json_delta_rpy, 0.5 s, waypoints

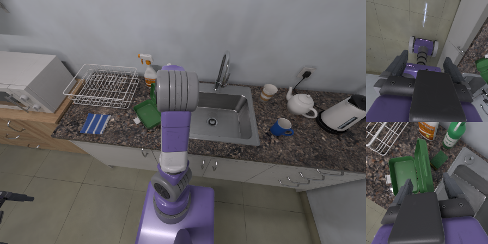R 162 -652 230, 30 -51 -81, -73 -67 15, 80. L 429 -3 368, 0 0 -100, 0 -100 0, 94. Camera -22 -69 842, 6 -53 -84, -99 -12 0

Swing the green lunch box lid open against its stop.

{"right": {"position": {"x": -5.3, "y": 9.2, "z": 27.6}, "rotation": {"roll": 0.0, "pitch": 0.1, "yaw": 0.0}}, "left": {"position": {"x": 0.0, "y": 0.1, "z": 0.0}}}
